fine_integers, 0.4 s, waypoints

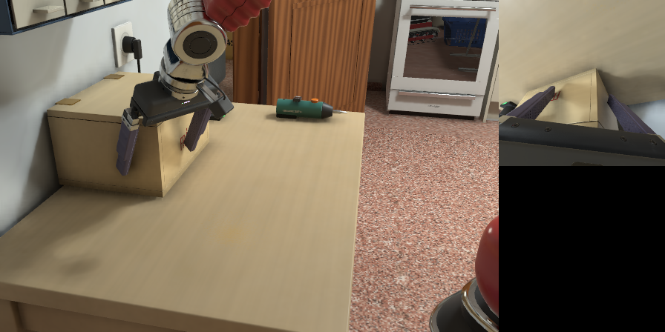R 605 453 62, 50 7 -87, -18 98 -3, 128. Camera -163 745 421, 77 -48 -43, -53 -85 0
60478,45277,6181,-2414,26057,266,12800

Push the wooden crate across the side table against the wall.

62405,45101,6159,-2417,25994,287,12800
